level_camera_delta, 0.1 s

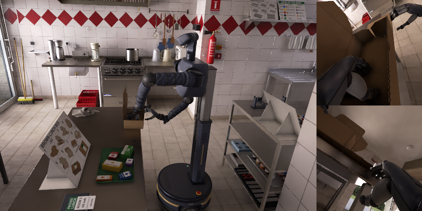R -100 917 1960, -95 29 -12, -28 -96 -3, 62, tips 15 8 124, 21 85 125, 4 85 125, -13 86 121, -28 88 109. L -168 842 1654, -1 100 0, 52 0 -85, 52, tips 15 -13 125, 22 -80 126, 3 -80 126, -13 -81 121, -27 -83 110. Base. Camera 1740, 1 38 93, 100 -3 0

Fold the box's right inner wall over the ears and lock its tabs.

R491490500500500499501t500500500i500501500m500500500r500500500l500500500 L501511498500500499485t499491499i500501500m500499501r500500500l500500500 B500500500
